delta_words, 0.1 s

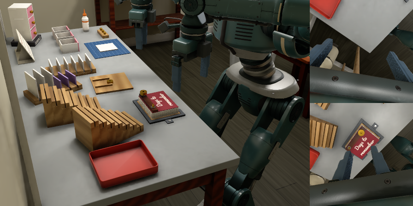R -44 423 1122, -1 100 0, 27 0 96, 38. L 98 424 851, 0 100 -1, 67 0 74, 110. Base. Camera 1464, 0 51 86, 100 0 0

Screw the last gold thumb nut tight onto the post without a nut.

R left 9 up 5 away 10 ccw 10 L right 0
